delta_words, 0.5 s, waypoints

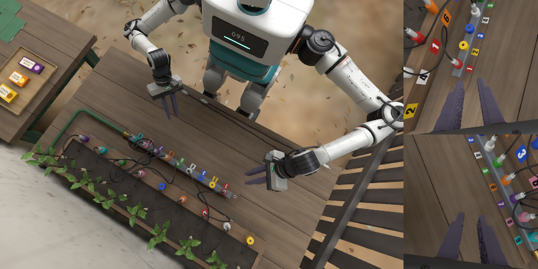R -142 917 317, 8 87 -49, -87 -18 -46, 24. L 169 887 45, -48 87 -13, 7 18 98, 24. Base. Camera 1040, -2 97 24, 100 2 0

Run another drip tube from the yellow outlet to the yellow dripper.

R right 24 down 7 away 73 tipaway 27 ccw 12 tipleft 17 L right 124 down 22 away 41 tipnear 4 cw 13 tipright 31 B500500500
